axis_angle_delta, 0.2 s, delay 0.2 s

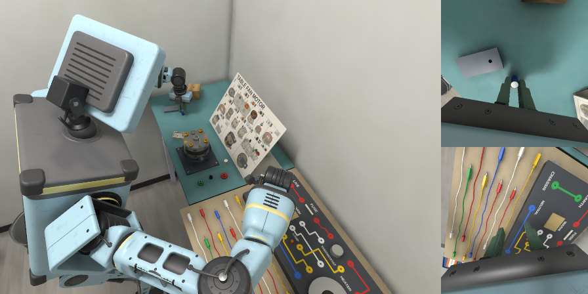R 496 -355 1013, -1 -1 -100, 86 52 -1, 42. L 535 409 880, 1 -1 -100, 71 -70 1, 16. Base. Camera 158 -608 1794, 35 56 -75, 87 -50 3

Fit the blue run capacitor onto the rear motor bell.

right position: 0.0 0.0 0.0
left position: -0.4 -1.5 3.6; rotation: -0.04 0.07 1.00 0.2; gripper: 0.0
base: 0.0 0.0 0.0
